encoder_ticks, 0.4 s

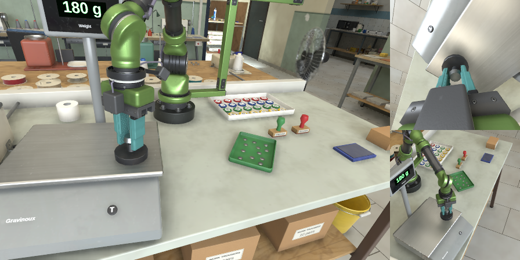R joints 24 24 -5 94 -18 71 1, 394 -206 147, 2 -2 -100, -76 -65 0, 29. Camera 821 -233 412, -81 33 -49, 34 94 7
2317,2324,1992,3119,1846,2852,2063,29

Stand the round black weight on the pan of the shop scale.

2319,2328,1993,3115,1847,2858,2058,54
